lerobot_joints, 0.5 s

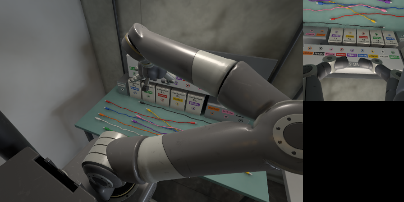R joints 76 66 130 141 -107 96 -48, 460 64 1262, 58 7 -81, -11 99 0, 20, tips 0 -23 158, 30 124 158, 0 20 160, -30 124 158. Torso joints 871. Base. Camera -73 -213 1648, 65 40 -65, 50 -86 -2
{"j1.pos": 76.3, "j2.pos": 65.7, "j3.pos": 130.0, "j4.pos": 141.0, "j5.pos": -106.5, "j6.pos": 95.5, "j7.pos": -48.1, "grip.pos": 13, "thumb_x.pos": 0.0, "thumb_y.pos": -22.9, "thumb_z.pos": 157.8, "index_x.pos": 30.3, "index_y.pos": 123.6, "index_z.pos": 158.1, "middle_x.pos": 0.0, "middle_y.pos": 20.1, "middle_z.pos": 159.9, "ring_x.pos": -30.3, "ring_y.pos": 123.6, "ring_z.pos": 158.1, "t1.pos": 871.3, "forward.pos": 0.0, "left.pos": 0.0, "turn_left.pos": 0.0}

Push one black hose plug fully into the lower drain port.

{"j1.pos": 76.4, "j2.pos": 65.5, "j3.pos": 130.7, "j4.pos": 140.4, "j5.pos": -106.0, "j6.pos": 95.9, "j7.pos": -48.7, "grip.pos": 13, "thumb_x.pos": 0.0, "thumb_y.pos": -22.7, "thumb_z.pos": 157.9, "index_x.pos": 30.3, "index_y.pos": 126.0, "index_z.pos": 156.3, "middle_x.pos": 0.0, "middle_y.pos": 20.4, "middle_z.pos": 160.1, "ring_x.pos": -30.3, "ring_y.pos": 126.0, "ring_z.pos": 156.3, "t1.pos": 821.9, "forward.pos": 0.1, "left.pos": 0.0, "turn_left.pos": 0.0}
